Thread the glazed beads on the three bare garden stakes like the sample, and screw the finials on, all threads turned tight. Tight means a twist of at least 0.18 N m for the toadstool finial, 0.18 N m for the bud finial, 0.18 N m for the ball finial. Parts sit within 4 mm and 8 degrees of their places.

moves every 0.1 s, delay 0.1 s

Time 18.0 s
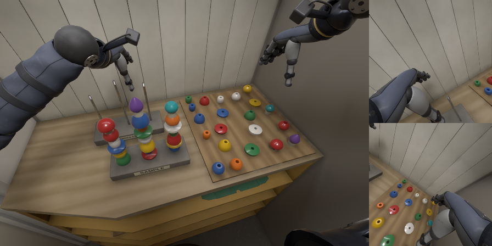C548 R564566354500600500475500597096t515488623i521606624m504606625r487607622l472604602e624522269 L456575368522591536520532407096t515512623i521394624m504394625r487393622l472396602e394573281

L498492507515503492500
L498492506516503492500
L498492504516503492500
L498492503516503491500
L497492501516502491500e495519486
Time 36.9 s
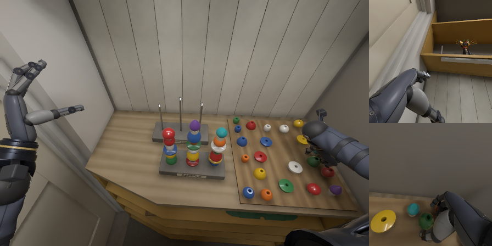C548 R640656339514596526589500453043t515507624i515587626m506543574r490540567l479539560e626590262 L427562328549503587548582470096t515512623i521394624m504394625r487393622l472396602e397625215

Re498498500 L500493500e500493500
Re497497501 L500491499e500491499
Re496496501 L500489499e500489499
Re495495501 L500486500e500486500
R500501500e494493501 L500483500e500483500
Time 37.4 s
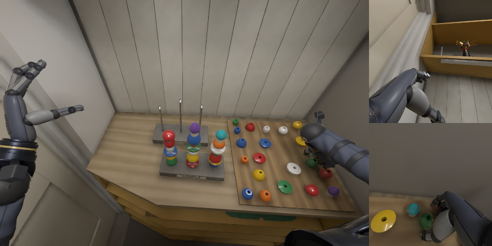C548 R640660339514596526589500453043t515507624i515587626m506543574r490540567l479539560e625593262 L427562328549503587548582470096t515512623i521394624m504394625r487393622l472396602e397625215

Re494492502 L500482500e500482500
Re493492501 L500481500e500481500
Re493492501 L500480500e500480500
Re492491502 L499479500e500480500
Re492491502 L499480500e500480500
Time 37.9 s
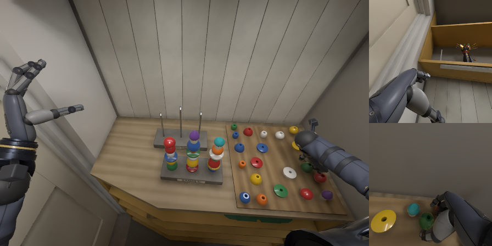C548 R640670339514596526589500453043t515507624i515587626m506543574r490540567l479539560e621599263 L427562328549503587548582470096t515512623i521394624m504394625r487393622l472396602e397625215

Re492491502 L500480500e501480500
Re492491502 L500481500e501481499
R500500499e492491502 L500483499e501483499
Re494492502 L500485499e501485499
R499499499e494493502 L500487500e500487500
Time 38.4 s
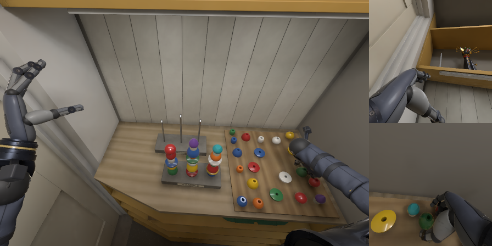C548 R641681339514596526589500453043t515507624i515587626m506543574r490540567l479539560e617605265 L427562328549503587548582470096t515512623i521394624m504394625r487393622l472396602e397625215

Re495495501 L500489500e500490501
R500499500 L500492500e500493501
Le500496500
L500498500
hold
